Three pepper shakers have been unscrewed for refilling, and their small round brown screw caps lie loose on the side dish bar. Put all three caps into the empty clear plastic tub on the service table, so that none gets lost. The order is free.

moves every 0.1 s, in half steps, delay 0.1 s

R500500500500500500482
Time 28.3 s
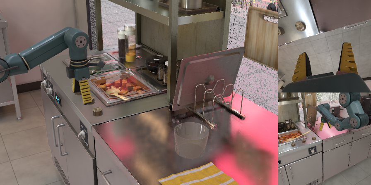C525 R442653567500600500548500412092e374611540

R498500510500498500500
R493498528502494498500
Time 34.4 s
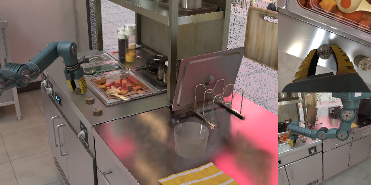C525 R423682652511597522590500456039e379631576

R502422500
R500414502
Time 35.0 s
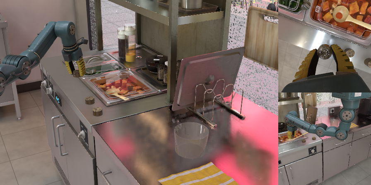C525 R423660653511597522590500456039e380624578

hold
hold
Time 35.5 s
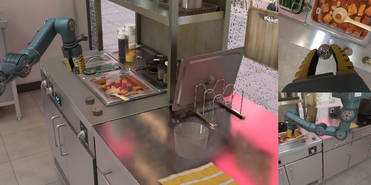C525 R423658652511597522590500456039e380623579

B500482471
B501474460
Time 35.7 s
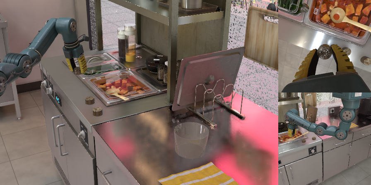C525 R428657648511597521588500453039e384623574

B502467450
B503462442
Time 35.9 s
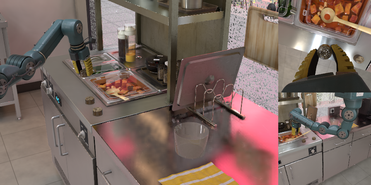C525 R436657641512597521586500448039e387623571

B505457435
B508453429
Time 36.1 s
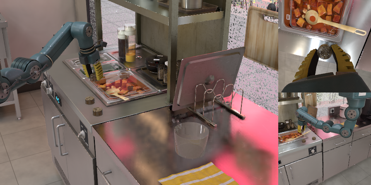C525 R454658623514597519579500439039e399623556

B511451426
B514451424
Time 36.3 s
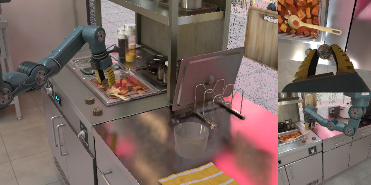C525 R466657609516597518574500433039e404623550

B517452424
B519455427
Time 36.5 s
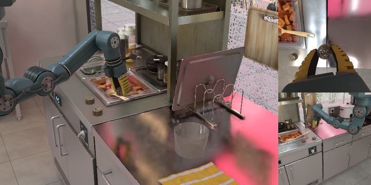C525 R482658587518597516566500424039e414623536

B520459431
B520464437
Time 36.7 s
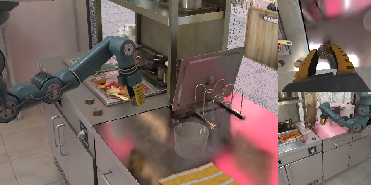C525 R497658565520597514556500417039e424623522

B519469444
B517475453
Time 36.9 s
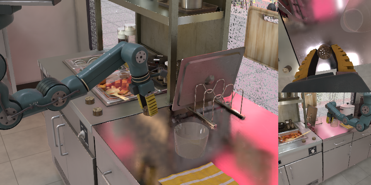C525 R511658541521597511546500411039e434623505

B515481463
B511488474
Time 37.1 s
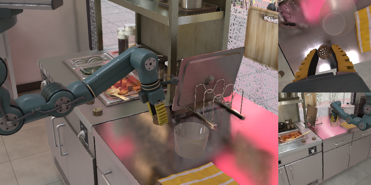C525 R516658530522597510541500409039e436623501

B505494486
hold
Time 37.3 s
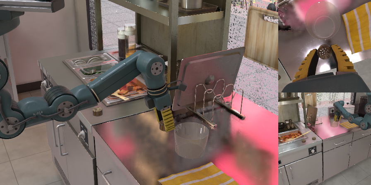C525 R521657521522597509537500407039e439623496

hold
hold
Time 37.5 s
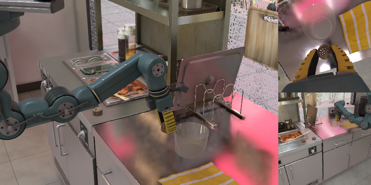C525 R521658520522597509536500407039e440623495

hold
hold
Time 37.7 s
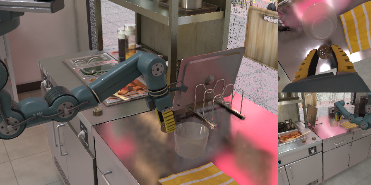C525 R521657521522597509536500407039e440623495

R518500505
R538500512
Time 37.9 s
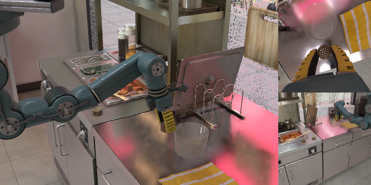C525 R521658521522597509536500407039e440623495

R563500521
R577502525
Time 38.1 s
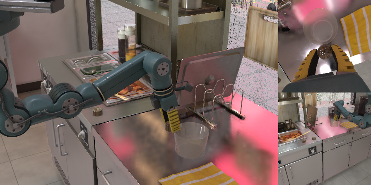C525 R527658522522597509536500407039e443621497

R577504523500502498500
R563506519
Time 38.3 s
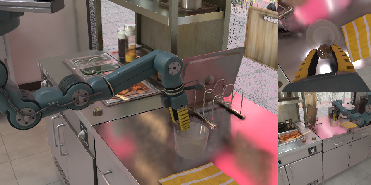C525 R536658525521597508536500407039e450616500

R540510512
R522508507
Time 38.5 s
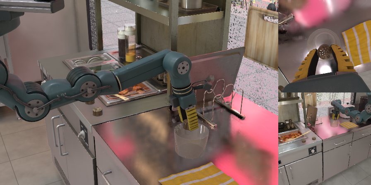C525 R542659527522597508536500407039e456610502

hold
R502502500
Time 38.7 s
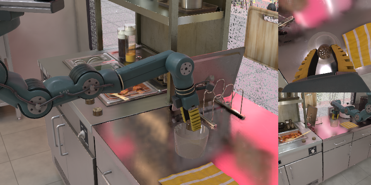C525 R543660527522597508536500407039e458608503

hold
hold
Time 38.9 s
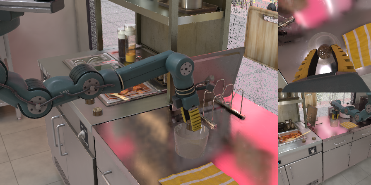C525 R543660527522597508536500407039e458608503

R498518504
R496538506
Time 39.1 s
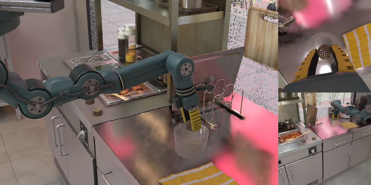C525 R543661528523597508536500407039e458609503

R496560506
R502570502
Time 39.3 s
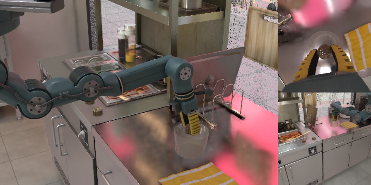C525 R543666528522597508536500407039e458610503

R504570500
R502562500
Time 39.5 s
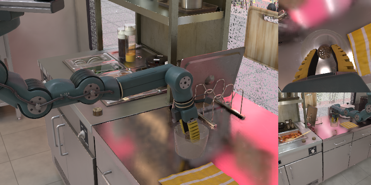C525 R543674528522597508536500407039e458613503

R502546502
R500530502500500500511
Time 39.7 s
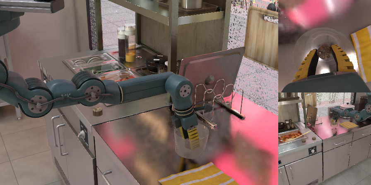C525 R543681528522597508536500407039e459614504

R500516500
hold
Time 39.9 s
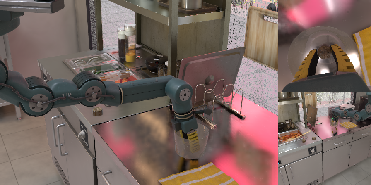C525 R543683529522597508536500407043e459615504

Re494514498
hold
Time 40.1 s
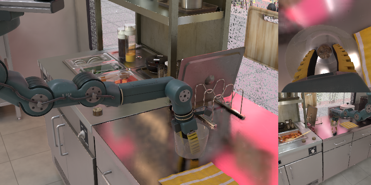C525 R543683528522597508536500407049e459616504

hold
R498482500
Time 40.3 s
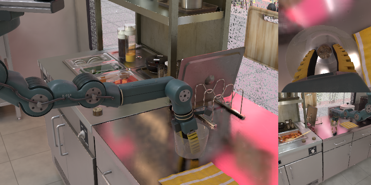C525 R543683528522597508536500407049e459616504

R496458498
R494432498
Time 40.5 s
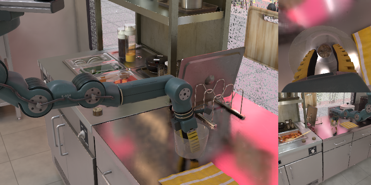C525 R543679528522597508536500407049e458616503

R488414498500500500525
R480402503
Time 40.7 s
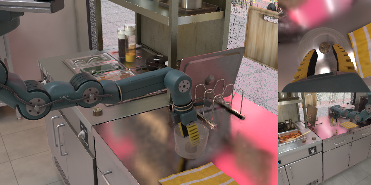C525 R542672528523597508536500407049e457615503

R467406513500496500500
R445430534500488500500
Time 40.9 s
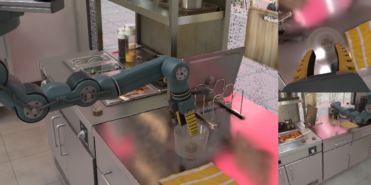C525 R539661529523597509536500407067e455614503

R424460553502478500500
R413484563502476500500
